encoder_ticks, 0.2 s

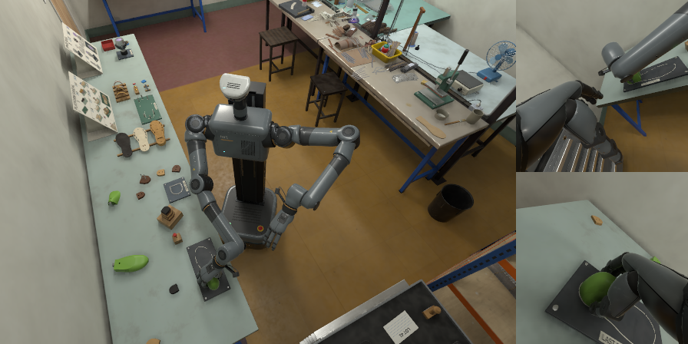R joints 64 -1 -54 39 15 -89 103, 701 -21 838, 1 1 -100, 59 -81 0, 46, tips 17 16 123, 26 78 125, 6 78 125, -15 77 121. L joints 53 107 -60 122 -87 29 -170, 504 232 1014, 16 -7 -98, -89 42 -17, 96, tips 17 13 122, 29 -106 123, 6 -107 125, -18 -107 121. Torso joints 643. Base. Camera 1005 244 2168, -58 -10 -81, -17 99 0
2771,2036,1434,2488,2224,1039,3225,46,17,16,123,26,78,125,6,78,125,-15,77,121,2656,3260,1365,3437,1062,2378,113,96,17,13,122,29,-106,123,6,-107,125,-18,-107,121,643,0,0,2048

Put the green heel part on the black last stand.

2769,2038,1434,2494,2222,1036,3225,33,17,16,123,26,78,125,6,78,125,-15,78,122,2656,3260,1365,3437,1062,2378,113,96,17,13,122,29,-106,123,6,-107,125,-18,-107,121,643,0,0,2048
